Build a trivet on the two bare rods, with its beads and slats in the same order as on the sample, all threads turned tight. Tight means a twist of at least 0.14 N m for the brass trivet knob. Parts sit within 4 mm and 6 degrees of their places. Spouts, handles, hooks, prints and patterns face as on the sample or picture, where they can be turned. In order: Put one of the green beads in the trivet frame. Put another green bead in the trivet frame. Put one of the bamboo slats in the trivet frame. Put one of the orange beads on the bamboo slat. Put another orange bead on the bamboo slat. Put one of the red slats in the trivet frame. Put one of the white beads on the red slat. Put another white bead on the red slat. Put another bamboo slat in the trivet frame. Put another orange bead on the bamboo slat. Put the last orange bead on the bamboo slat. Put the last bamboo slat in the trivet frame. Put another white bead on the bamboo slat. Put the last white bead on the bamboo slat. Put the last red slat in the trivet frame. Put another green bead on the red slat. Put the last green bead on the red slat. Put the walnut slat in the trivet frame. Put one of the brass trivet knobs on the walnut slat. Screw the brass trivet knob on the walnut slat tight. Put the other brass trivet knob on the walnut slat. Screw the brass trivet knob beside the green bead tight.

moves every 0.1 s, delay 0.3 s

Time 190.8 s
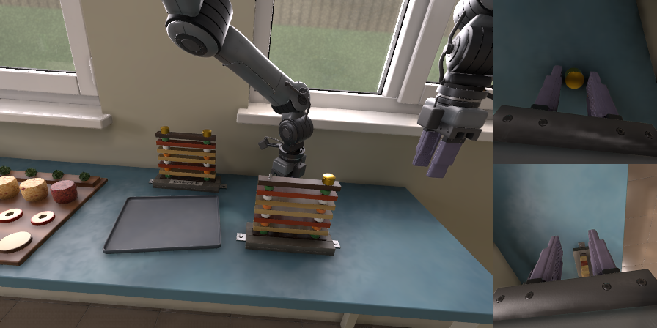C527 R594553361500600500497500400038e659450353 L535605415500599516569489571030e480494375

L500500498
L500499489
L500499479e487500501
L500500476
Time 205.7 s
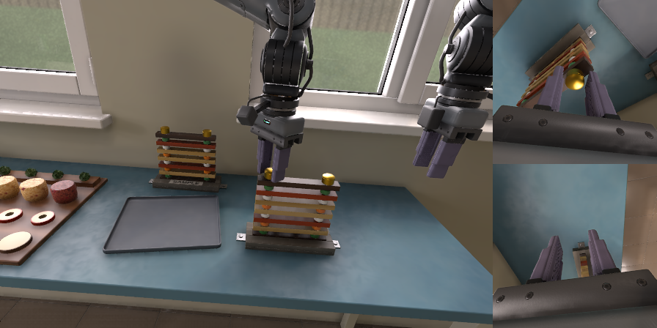C527 R594553361500600500497500400038e659450353 L517563365500600500435500576033e453465389

hold
hold
hold
hold
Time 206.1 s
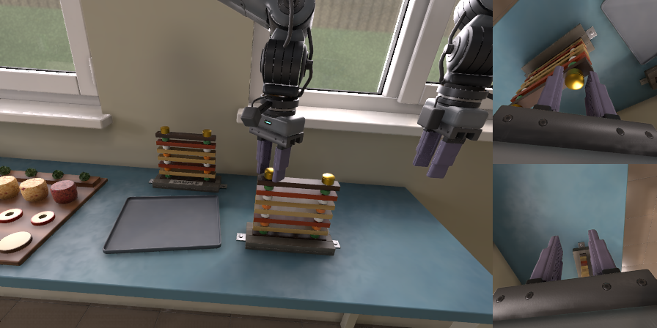C527 R594553361500600500497500400038e659450353 L517563365500600500432500573033e454464389

hold
L500500500500504500500
L500500500500522500500
L500500500500542500500
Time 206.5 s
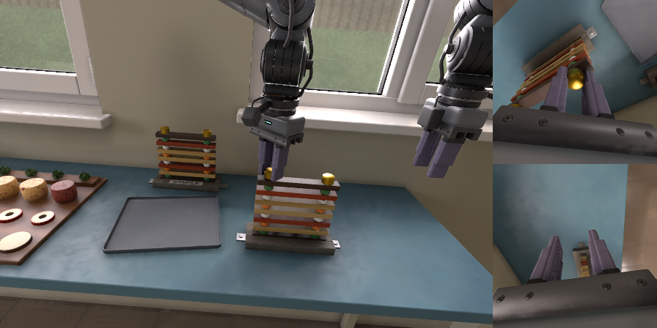C527 R594553361500600500497500400038e659450353 L517563365500600500432500573024e454464389

L500500500500551500500e507488504
L500500500500552500500
L499500500500553500500
L499500500500553500500e509487503
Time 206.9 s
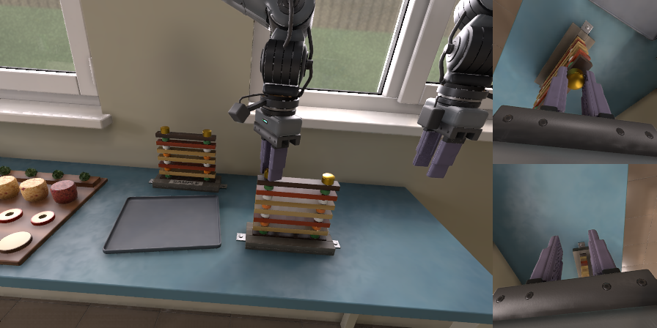C527 R594553361500600500497500400038e659450353 L517563365500600500469500595024e455463389

L499500500500553501500
L500500500501552501500
L500500500500552500500e510486503
L500500500500553500500
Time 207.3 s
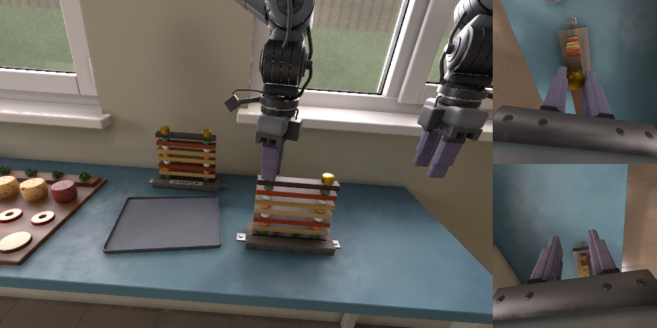C527 R594553361500600500497500400038e659450353 L517563365500600500546500589024e458457391

L500500501500553500500
L500500500500552500500e512485502
L500500500500552500500
L500500500500553500500e501499500
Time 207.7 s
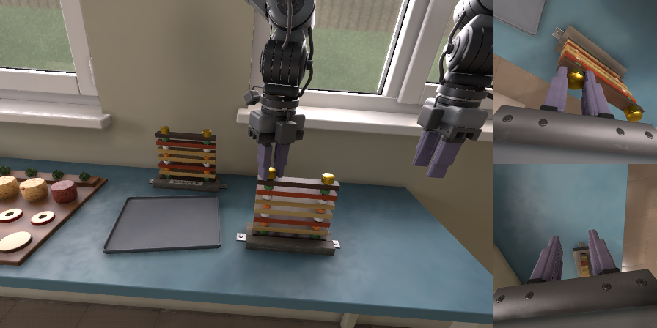C527 R594553361500600500497500400038e659450353 L517563365500600500596500529024e462451392

L501500500500553500500
L501500500500552500500e501502499
L501500501500552500500
L501500501500553500500e499502500
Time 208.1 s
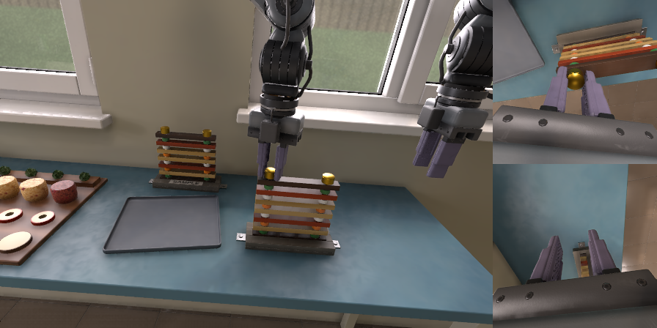C527 R594553361500600500497500400038e659450353 L516563365500600500587500452024e465447392

L501500501501553500500
L501500500501552500500e503498501
L501500501500552500500e497503500
L501500501500553500500
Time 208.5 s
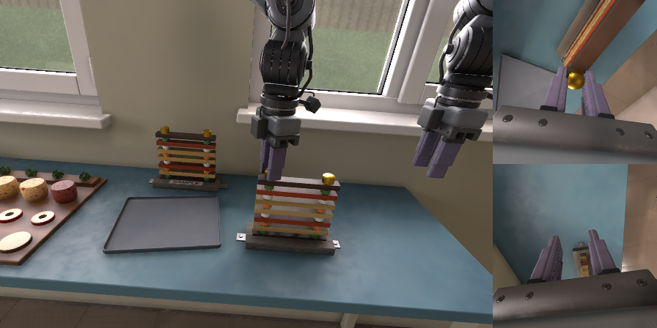C527 R594553361500600500497500400038e659450353 L516563365500600499526500404024e465447392

L500500500500553500500e498500501
L501500500500553500500
L500500500500553499500
L500500500500549500510
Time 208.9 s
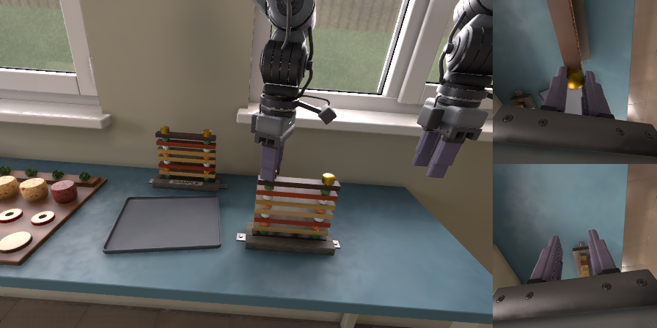C527 R594553361500600500497500400038e659450353 L516563365500600500458500409024e466447392

L500500500500530500509
L500500500500510500500
hold
L500500500500500500500
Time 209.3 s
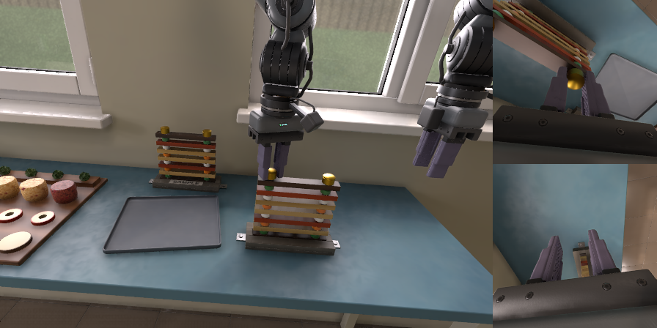C527 R594553361500600500497500400038e659450353 L517563365500600500405500470024e468444393

hold
hold
hold
L500500500500478500500
L500500500500456500500
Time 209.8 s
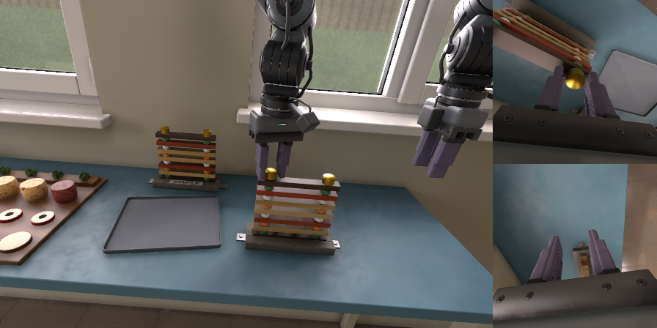C527 R594553361500600500497500400038e659450353 L517563365500600500404500473033e469443393

L500500500500448500500
L500500500500447500500
L500500500500447500500
L500500500500448500500
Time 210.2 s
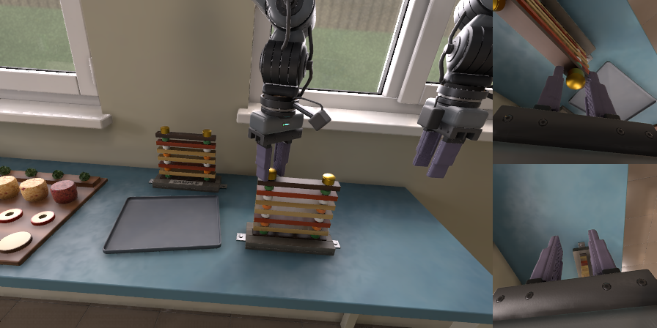C527 R594553361500600500497500400038e659450353 L517563365500600500423500436033e466446393

L500500500500448500500
L500500500500447500500e493510498
L500500500500447500500
L500500500500448500500
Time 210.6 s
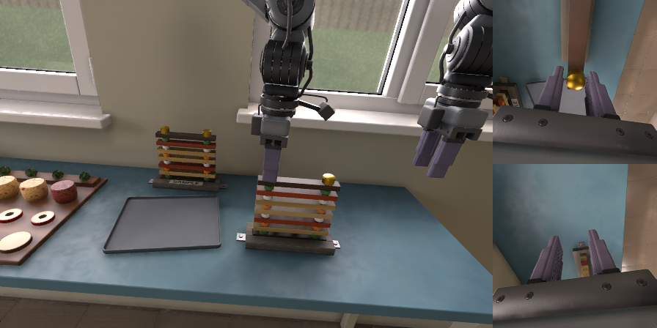C527 R594553361500600500497500400038e659450353 L517563365500600500482500402033e461453392

L500500500500448500500
L500500500500447500500
L500500500500447500500
L500501500500448501500e496509498
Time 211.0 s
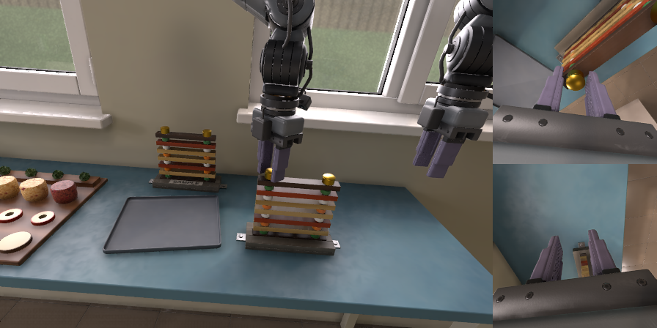C527 R594553361500600500497500400038e659450353 L517563365500600500566500425033e457458391

L500501500500448501500
L501500500500448500500
L500500500500448500500e499500500
L499500500500447500500e502496501
